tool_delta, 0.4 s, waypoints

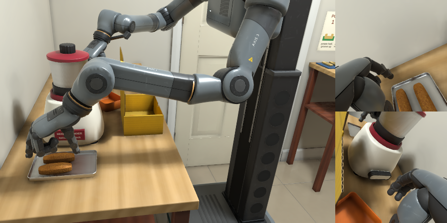R -250 352 1035, 1 100 0, -56 0 -83, 60, tips 17 9 124, 27 85 125, 6 85 125, -16 85 121. L -254 395 596, -6 99 11, 92 1 38, 61, tips 16 7 124, 28 -99 125, 6 -44 75, -13 -40 67. Base. Camera 462, 2 42 91, 100 -5 0

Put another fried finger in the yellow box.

R500500500500500500501t500500500i500500500m500499500r500500500 L495501535500500500500t500500500i500500500m500500499r500500500 B500500500
